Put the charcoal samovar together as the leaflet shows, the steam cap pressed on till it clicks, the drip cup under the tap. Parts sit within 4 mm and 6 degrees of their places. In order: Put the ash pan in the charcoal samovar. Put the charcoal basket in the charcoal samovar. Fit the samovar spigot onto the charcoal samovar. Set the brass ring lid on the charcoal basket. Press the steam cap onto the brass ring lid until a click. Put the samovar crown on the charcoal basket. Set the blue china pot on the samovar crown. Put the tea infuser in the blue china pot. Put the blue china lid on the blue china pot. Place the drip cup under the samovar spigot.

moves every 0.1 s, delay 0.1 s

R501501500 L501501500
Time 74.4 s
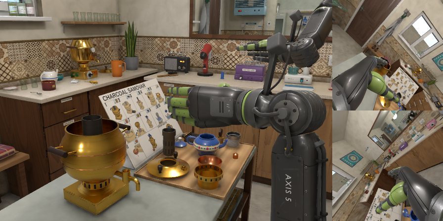C517 R568519504415508552552499585096t515488623i521606624m504606625r487607622l472604602e640486503 L518534400490511599599496510096t515512623i521394624m504394625r487393622l472396602e555603336

R501499500 L501499500
R501493500e501492500 L501493500e498491500
R501486499e500484500 L501486500e499483500
R501480499e501478499 L501479499e498477500
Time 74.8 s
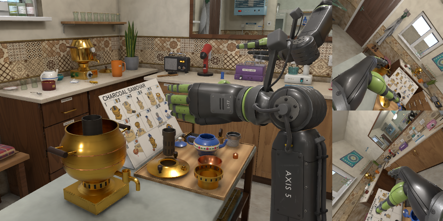C517 R568517504415508552552499585096t515488623i521606624m504606625r487607622l472604602e641485503 L518531400490511599599496510096t515512623i521394624m504394625r487393622l472396602e555602336

R500475500e504477499 L500475499e494473501
R501475500e505477499 L500475500e494473500
R501477500e504478499 L501477500e495474500
R501481500e501479500 L501481500e498478500
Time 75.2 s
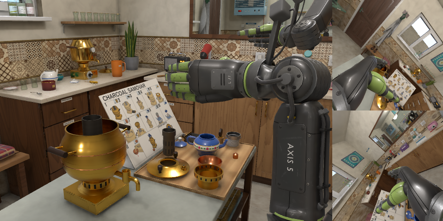C517 R568507504415508552552499586096t515488623i521606624m504606625r487607622l472604602e642475503 L518521400490511599599496510096t515512623i521394624m504394625r487393622l472396602e553591336

R501480500e501479500 L501480499e498478500
R501481500e501479500 L501481500e499478500
R502480499e501479500 L501480500e499478500
R502480499e501479500 L502480500e499478501
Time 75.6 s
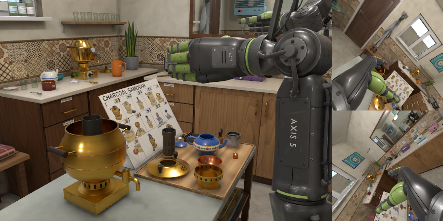C517 R568496504415508552552499586096t515488623i521606624m504606625r487607622l472604602e642464503 L518511400490511599599496510096t515512623i521394624m504394625r487393622l472396602e553580336

R501480500e501478500 L502480499e499478501
R501483500e499479500 L501483499e501480500
R501488500e497481500 L501488500e504484499
R501495499e498489500 L501494500e503491500
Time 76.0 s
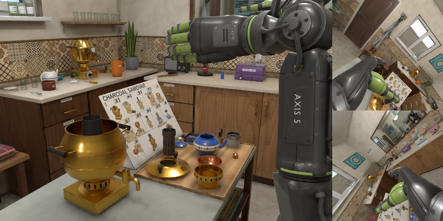C517 R568489504415508552552499585096t515488623i521606624m504606625r487607622l472604602e641457503 L518504400490511599599496510096t515512623i521394624m504394625r487393622l472396602e554574336

hold
hold
hold
hold
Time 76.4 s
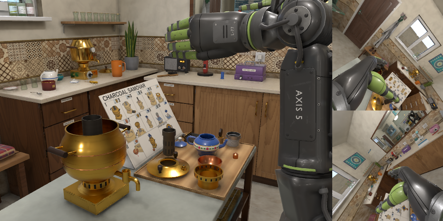C517 R568489504415508552552499586096t515488623i521606624m504606625r487607622l472604602e640455503 L518503400490511599599496510096t515512623i521394624m504394625r487393622l472396602e555572336

hold
R501500500 B507504504
B519513511
B532521518
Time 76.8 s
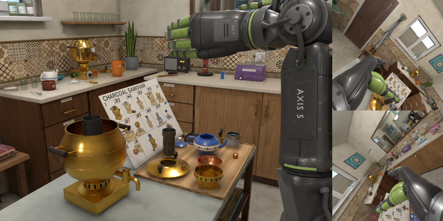C517 R567488504414507551551500586096t515488623i521606624m504606625r487607622l472604602e639455503 L517502399489511599599497511096t515512623i521394624m504394625r487393622l472396602e554572336

B539526521
B539526521
B532522518
B520513511
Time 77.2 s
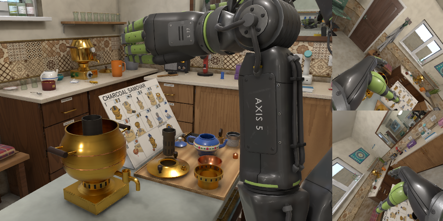C517 R538489494411508546546499589096t515488623i521606624m504606625r487607622l472604602e615454499 L495504387483511598598495517096t515512623i521394624m504394625r487393622l472396602e541572327

hold
hold
hold
hold
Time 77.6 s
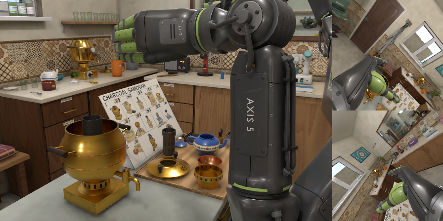C517 R538488493411507545545500589096t515488623i521606624m504606625r487607622l472604602e609455498 L496502385482511598598497518096t515512623i521394624m504394625r487393622l472396602e536572324

hold
hold
hold
hold
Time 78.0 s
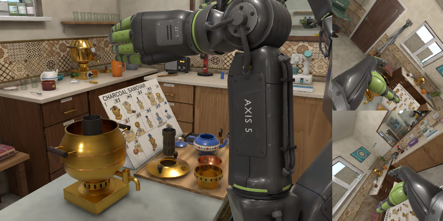C517 R535489493411508545545499589096t515488623i521606624m504606625r487607622l472604602e608455498 L493503385482511598598496518096t515512623i521394624m504394625r487393622l472396602e536572324

hold
hold
hold
Li498500500m500512501r500507501l500501501
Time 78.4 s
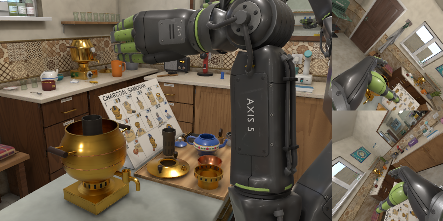C517 R536488493411508545545499589096t515488623i521606624m504606625r487607622l472604602e608455498 L494503385482511598598496518096t515512623i521394624m504394625r487393622l472396602e536572324

Li496500500m500543488r500533498l502518507
Li495500500m501558464r502561474l505549500
Lm502542455r502554453l507562474
Li498500500m502518467r504529453l505542454
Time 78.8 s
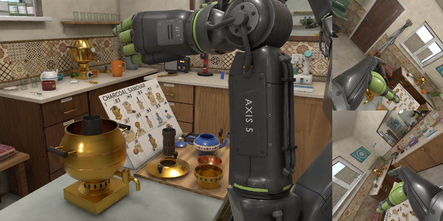C517 R535488493411508545545499589096t515488623i521606624m504606625r487607622l472604602e608455498 L493503385482511598598496518076t515512623i517395624m505447601r487446607l474434608e536572324

Lm501504486r502506474l503514460
Lm500502493r500501491l500500481
Lm500501495r500500495l501499494
Lr500499496
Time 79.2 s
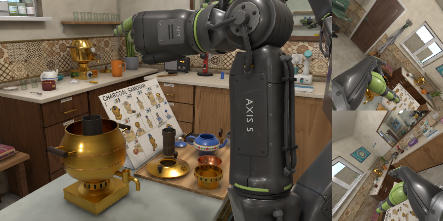C517 R535488493411508545545499589096t515488623i521606624m504606625r487607622l472604602e608455498 L494503385482511598598496518072t515512623i515394624m506456576r490460570l478461561e536572324

Ri501500500r500494501l500499500 Lr500500498
Ri502500500m501500500r500467498l502482507 Lr500500499
Rm502500500r502439474l505451500
Ri502500500m502500500r502446453l507438474
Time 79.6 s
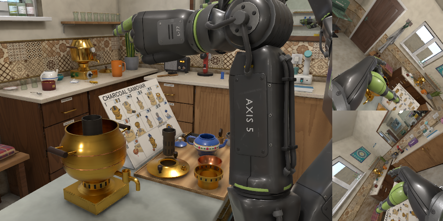C517 R535488493411508545545499589096t515488623i523605624m505606625r486568617l473581609e608455498 L494503385482511598598496518072t515512623i515394624m506457574r490460567l479461560e536572324

Rr504471452l505458454
Rr502494474l503487462
Rr500499492l501500483
Rr500500495l501500494
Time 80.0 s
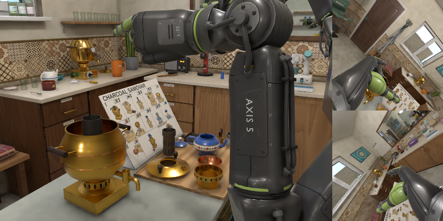C517 R535488493411508545545499589096t515488623i524605624m506606625r490540570l478539563e608455498 L494503385482511598598496518072t515512623i515394624m506457574r490460567l479461560e536572324

R501501500l500500496
R501502501499500500500r500500498l500500498
R501505503496500500500r500501499l500500499
R500508505493500500500e506503505
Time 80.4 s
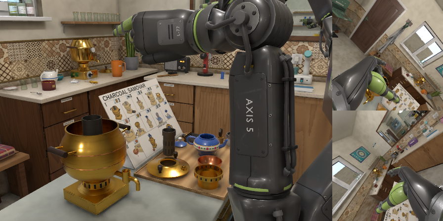C517 R535489493411509545545500589096t515488623i524605624m506606625r490540567l479539560e608455498 L494503385482511598598496518072t515512623i515394624m506457574r490460567l479461560e536572324

R500511506491499500500e509503506
R500514508488499500500e511505509
R500518509484499500500e513507511
R500521509481499501500e515510513
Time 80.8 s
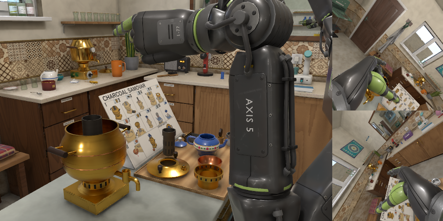C517 R535495497410517541544517588096t515488623i524605624m506606625r490540566l479539560e612457502 L494503385482511598598496518072t515512623i515394624m506457574r490460567l479461560e536572324

R500523507479498502500e517512515 L501501500
R499524505475498502500e519514516
R498526503472498503500e520517517
R497526499469498506500e521520518
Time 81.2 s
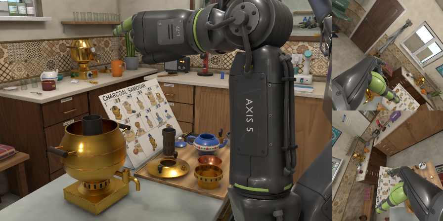C517 R533506499409527531541549577096t515488623i524605624m506606625r490540566l479539560e619464509 L494503385482511598598496518072t515512623i515394624m506457574r490460567l479461560e536572324

R496524495466497508500e523523518
R495521490463497509500e524526518
R494517486460497511500e523530517
R492510483458498513500e523533517
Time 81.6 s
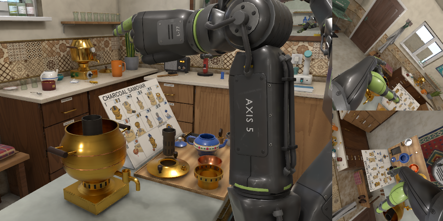C517 R531515494404526513529587540096t515488623i524605624m506606625r490541566l479539560e628475517 L494503385482511598598496518072t515512623i515394624m506457574r490460567l479461560e536572324

R491501481456498516500e522537516
R490492481454498518500e522539514
R490481483452499520500e520541512
R491471489450500522500e518545510
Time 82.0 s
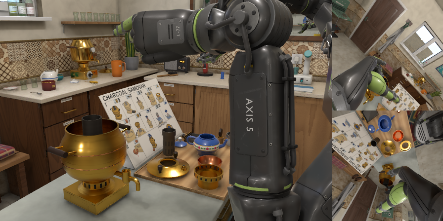C517 R526513486400508500508598483096t515488623i524605624m506606625r490541566l479539560e635486522 L494503385482511598598496518072t515512623i515394624m506457574r490460567l479461560e536572324

R493463498449501523500e515548508
R496457508447502525500e514552506
R500454521446503527500
R505455534446504527500
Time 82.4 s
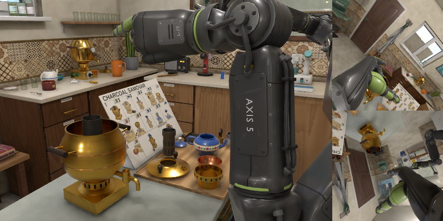C517 R523492489405473513476546414096t515488623i524605624m506606625r490541566l479539560e643512525 L494503385482511598598496518072t515512623i515394624m506457574r490460567l479461560e536572324

R510460548446505527500
R515469559445507527500
R519482568446508526500
R521498574446509525500
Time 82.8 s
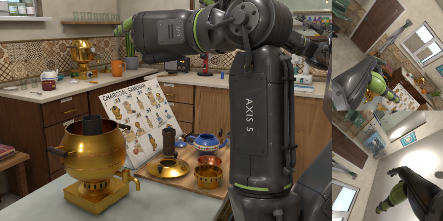C517 R529478515420465549466459416096t515488623i524605624m506606625r490541566l479539560e644535523 L494503385482511598598496518072t515512623i515394624m506457574r490460567l479461560e536572324

R522515576446510524500
R521532574447510522500e489543484
R519547568449510520500e488538484
R517558559451511518500e486532485
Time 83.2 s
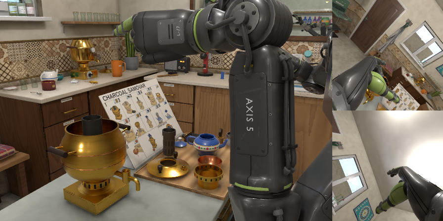C517 R536487544435490575479408468096t515488623i524605624m506606625r490541566l479539560e641550518 L494503385482511598598496518072t515512623i515394624m506457574r490460567l479461560e536572324

R513566550452511516500e486526487
R510570540454511515500e485521488
R509572529458511513500e486517489
R508573519460512511500e486515490
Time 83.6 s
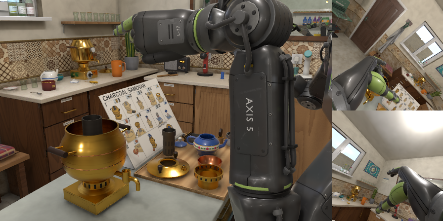C517 R542521567445536575504411545096t515488623i524605624m506606625r490541566l479539560e634565510 L494503385482511598598496518072t515512623i515394624m506457574r490460567l479461560e536572324

R506572510463512509500e486513492
R505568501466512507500e486512492
R505565495468512505500e487510492
R504559490471511504500e487508493
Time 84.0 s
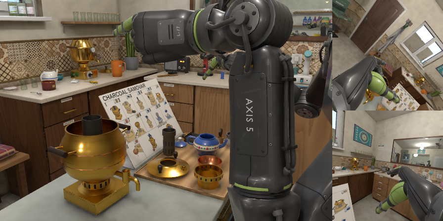C517 R544551568450565557523446581096t515488623i524605624m506606625r490541566l479539560e629571505 L494503385482511598598496518072t515512623i515394624m506457574r490460567l479461560e536572324

R503555487474510503500e488508493
R502551484476510502500e488507494
R501545483478510501500e489504496
R501541483480509500500e490503497
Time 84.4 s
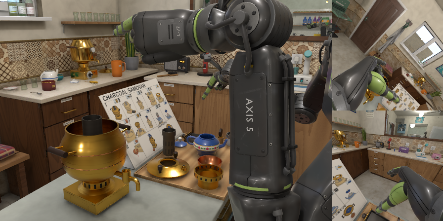C517 R544574561455581537537480590096t515488623i524605624m506606625r490541566l479539560e624574502 L494503385482511598598496518072t515512623i515394624m506457574r490460567l479461560e536572324

R501535485483507500500e492503497
R501529486487506500500e493503498
R501521489491505500500e495501499
R501512493494503500500
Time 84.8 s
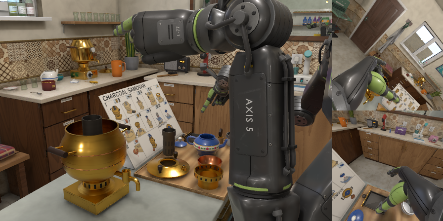C517 R544587555458588524546498589096t515488623i524605624m506606625r490541566l479539560e622576501 L494503385482511598598496518072t515512623i515394624m506457574r490460567l479461560e536572324

R501505497
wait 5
R501500499
hold
hold
R501518499500500499500t500503501i500496501m500496500 L488511501494504500500t500497501i500503501
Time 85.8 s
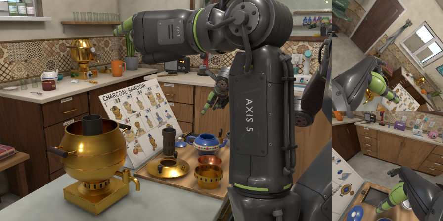C517 R545588555458588522547500588096t515488623i524605624m506606625r490541566l479539560e622576500 L494503385482511598598496518072t515512623i515394624m506457574r490460567l479461560e536572324

R501534498t500505501i500495501m500495500 L474522503488508500500t500488502i500511502
R501534498m500495500 L468529503486511500500t500489501i500511501
R501520499t500505501i500496500 L468530502486511500500t500488500i500513500
R501510499t500501500i499500500 L468532499486511500500t500491500i500511500
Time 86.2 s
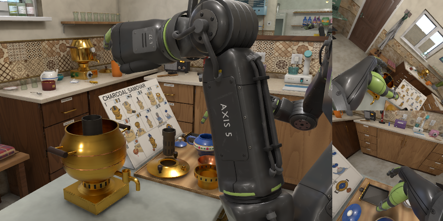C517 R545599554459589522546500589094t515492624i524601625m506602625r490541566l479539560e623578497 L485511387492525597600498508057t515502625i515405626m506457574r490460567l479461560e536570321

Ri500501500 L467535497487511501500t500489500i500512500
L467537493489510501500t500487500i500512500
L468538489490509501500t500490500i500512500
L469538486491509501500t500490500i500505500
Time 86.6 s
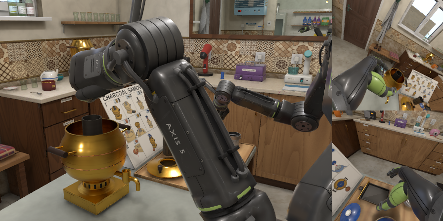C517 R545601554459588522547500589092t515494624i524601625m506601625r490541566l479539560e623579496 L471526385508543590600498492036t515489625i515420625m506457574r490460567l479461560e534567317

L471537482493507502500t500492500i500505500
L472537478494506502500t500498499i500505499r500500499l500500499
L474538476495504502500t501487497i502518496m500500498r500500497l500500498
L479537479496503502500t500495499i500505499m500499500r500500499l500500499
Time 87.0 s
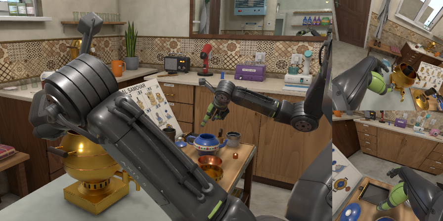C517 R545601554459589522547500589092t515494624i524601625m506601625r490541566l479539560e624579496 L456544377518554582598499480021t515479624i516429625m506457574r490460566l479461559e532564315

L486537483497502502500t501485497i501511497m500500498r500499498l500500498
L493529490t499505501i498491502m500500501r500500501l500500501
L499520497499500501500
L501510500t499509502
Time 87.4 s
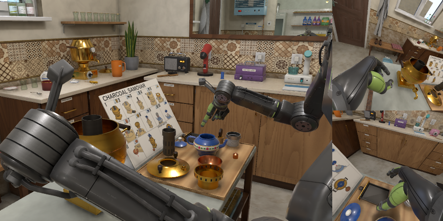C517 R545601554459589522547500588092t515494624i524601625m506601625r490541566l479539560e624579496 L451558371519557580597500477011t515471623i516435624m506457573r490460565l479461558e534565315

L501504500
hold
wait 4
L502500499
hold
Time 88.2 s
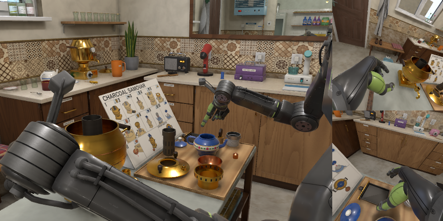C517 R545601554459589522547500588092t515494624i524601625m506601625r490541566l479539560e624579496 L451560371519557580597500477020t515478624i515429625m506457574r490460566l479461559e534566315

hold
hold
R492512504e493499502
R483523508500500501500e485500500
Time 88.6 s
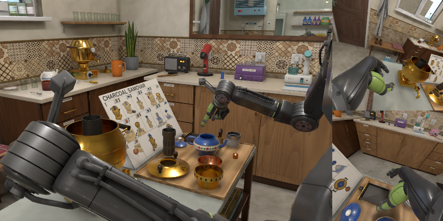C517 R543603555459589522547500588092t515494624i524601625m506601625r490541566l479539560e622579497 L451560370519557580597500477020t515478624i515429625m506457574r490460566l479461559e534566315

R480528509e481501497
R481527508501500502500e482501496
R484524506
R488521504
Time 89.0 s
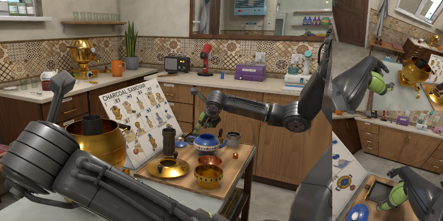C517 R536613558457588522547500588092t515494624i524601625m506601625r490541566l479539560e617579496 L451560371519557580597500477020t515478624i515429625m506457574r490460566l479461559e534566315

R492519503
R495517502
R498515501
R500512500
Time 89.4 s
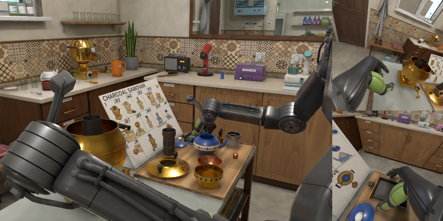C517 R532621560457588522546500589092t515494624i524601625m506601625r490541566l479539560e611580494 L451560371519557580597500477020t515478624i515429625m506457574r490460566l479461559e534566315

R501508500
hold
hold
hold
Rt500513500i500488500m500488500
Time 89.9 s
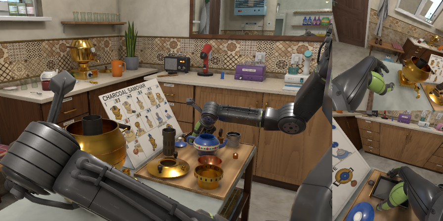C517 R532623560457587523547500589092t515494624i524601625m507600625r490541566l479539560e611580493 L451560370519557580597500477020t515478624i515429625m506457574r490460566l479461559e534566315

hold
Rt500511500i500490500m500488500
Rt500501500i500491500m499488500
Rt500507500i500497500m499498500r500500499l500500499
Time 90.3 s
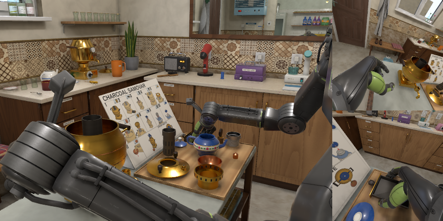C517 R532623560457587523547500588070t515504624i524588626m507589625r490541566l479539560e611580493 L451560370519557580597500477020t515478624i515429625m506457574r490460566l479461559e534566315

Rt501517500i499495500m499496500r500500497l501500497
Rt501526498i499493500m499495499
R501501500499500500500t501523498i499491500r500500497l501501497
Rt501523498i499487500m499490500r500500497l501500497
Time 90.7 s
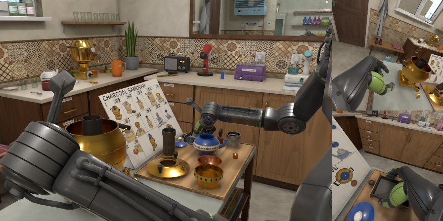C517 R532623559457588522546500589067t515507624i524589625m507589625r490540563l479539557e611580493 L451560370519557580597500477020t515478624i515429625m506457574r490460566l479461559e534566315

Rr500500497l500500498
Rm499489499r500500497l500500498
R501502500r500500497l500500498
hold
R501495500t502523498r500501498l500501498
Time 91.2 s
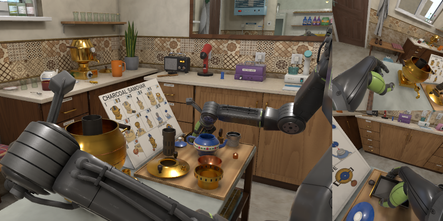C517 R532623560457588522546500589067t515507625i523588626m507589625r490540559l479539553e611580493 L451560370519557580597500477020t515478624i515429625m506457574r490460566l479461559e534566315

R501482500
R500464500
R500451500r499501499l500501499e501491513
R498447495e498490513
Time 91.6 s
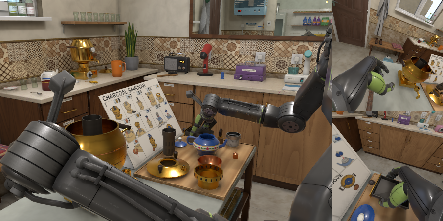C517 R532609560457588522547500588067t515507625i523588626m506589625r490541557l479541552e612578496 L451560371519557580597500477020t515478624i515429625m506457574r490460566l479461559e534566315

R497447487500499500500e494491509
R494458473500498500500t501523498m500490499r500501499l500501500e493497502
R490475459500497500500e493503494
R488490449500496500500e492508488
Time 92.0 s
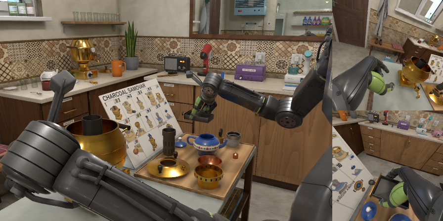C517 R530593552457588522545500589067t515507625i523589626m506589625r490542556l478542551e610576498 L451560371519557580597500477020t515478624i515429625m506457574r490460566l479461559e534566315

R487497445500495500500e491510484
R487501444500496500500e490511482
R487502444500496500500
R488502445500496500500
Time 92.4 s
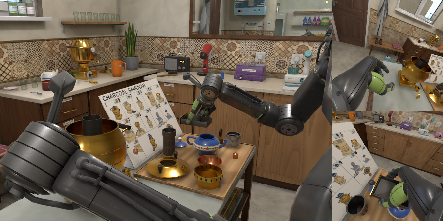C517 R525591528455587519539500592067t515507625i523589626m506589625r490542556l478542551e608581492 L451560370519557580597500477020t515478624i515429625m506457574r490460566l479461559e534566315

R488502445500495500500
R488502445499495500500e484506480
R488502446499496500500e483505478
R488503446500496500500e483508466
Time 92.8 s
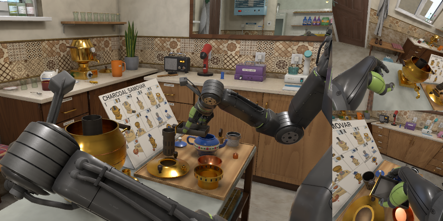C517 R520591504454588516533500594067t515507625i523589626m506589625r490542556l478542551e603585482 L451560370519557580597500477020t515478624i515429625m506457574r490460566l479461559e534566315

R488506445500496500500e484509462
R488509446500496500500e486506467
R488511447500496500500e487503471
R489514448500496500500e489501471
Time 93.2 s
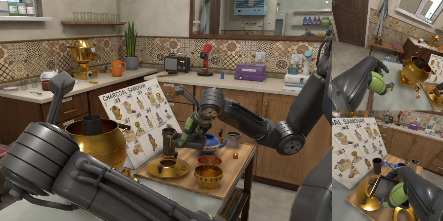C517 R514594481453587514528500596067t515507625i523589626m506589625r490542556l478542551e597588468 L451560370519557580597500477020t515478624i515429625m506457574r490460566l479461559e534566315

R490518449499497500500e490501471
R490519449499497500500e490500472
R489519449500497500500e486496482
R490521452500497500500e482493493
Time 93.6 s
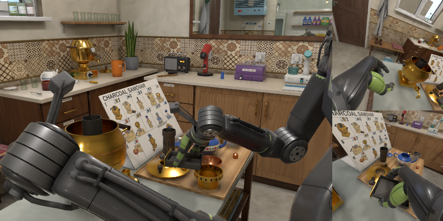C517 R509602455453588511523500597067t515507625i523589626m506589625r490542556l478542551e591588454 L451560370519557580597500477020t515478624i515429625m506457574r490460566l479461559e534566315

R491526458499497500500e481491499
R494531469499497500500e485492502
R498533484e491495504
R501533496e496498505
